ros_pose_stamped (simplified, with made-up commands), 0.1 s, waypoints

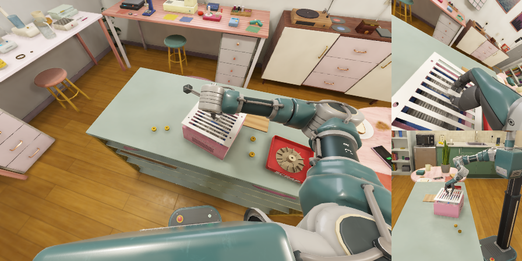R 507 -132 169, 1 1 -100, 77 -63 0, 10, tips 15 32 125, 24 57 126, 6 58 125, -10 43 56, -22 42 51. Base. Head -5 58. Camera 123 -9 667, 53 -4 -85, -9 -100 0
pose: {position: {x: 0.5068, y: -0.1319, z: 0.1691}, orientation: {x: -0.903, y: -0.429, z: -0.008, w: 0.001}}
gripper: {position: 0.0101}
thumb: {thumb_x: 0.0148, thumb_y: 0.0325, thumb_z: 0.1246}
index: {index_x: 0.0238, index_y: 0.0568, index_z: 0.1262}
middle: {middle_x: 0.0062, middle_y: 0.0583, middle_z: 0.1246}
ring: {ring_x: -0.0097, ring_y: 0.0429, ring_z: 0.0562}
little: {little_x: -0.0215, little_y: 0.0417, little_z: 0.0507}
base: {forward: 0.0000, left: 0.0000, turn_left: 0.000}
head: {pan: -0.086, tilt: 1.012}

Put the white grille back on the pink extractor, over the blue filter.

pose: {position: {x: 0.5068, y: -0.1319, z: 0.1631}, orientation: {x: -0.903, y: -0.429, z: -0.008, w: 0.002}}
gripper: {position: 0.0000}
thumb: {thumb_x: 0.0181, thumb_y: 0.0486, thumb_z: 0.1196}
index: {index_x: 0.0225, index_y: 0.0472, index_z: 0.1233}
middle: {middle_x: 0.0058, middle_y: 0.0526, middle_z: 0.1219}
ring: {ring_x: -0.0099, ring_y: 0.0424, ring_z: 0.0560}
little: {little_x: -0.0212, little_y: 0.0417, little_z: 0.0506}
head: {pan: -0.084, tilt: 1.009}
